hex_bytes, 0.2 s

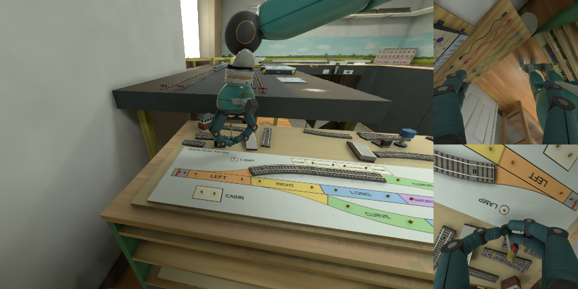R 39 200 358, -5 100 -2, -94 -6 -33, 9, tips 0 -15 129, 12 11 131, -12 12 131. L -388 -90 -228, 0 100 0, 79 0 61, 126, tips 0 75 145, 12 -74 147, -12 -74 147. Base. Head -43 30. Camera 252, 0 49 87, 100 0 0

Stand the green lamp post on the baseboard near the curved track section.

8CA8128857CE811802FFF800800800800800800800800800800800800800800800000800800800800800800800800800800800800800800
